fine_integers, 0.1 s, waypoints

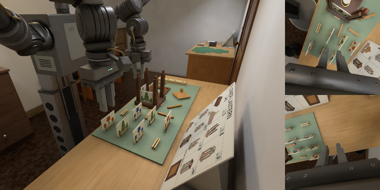R 490 -390 1086, 0 0 -100, -18 -98 0, 22. L 472 -70 1055, 0 0 -100, 100 8 0, 22. Base. Camera 704 -717 1312, -28 84 -46, 95 31 -1
49041,-38950,108590,-31284,2815,-43,2217,47182,-6987,105492,21250,23128,67,2217,0,0,0

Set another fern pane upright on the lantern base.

49044,-39043,108588,-31336,2679,-31,2217,47160,-7107,105549,21309,23116,66,2217,-3,0,-106
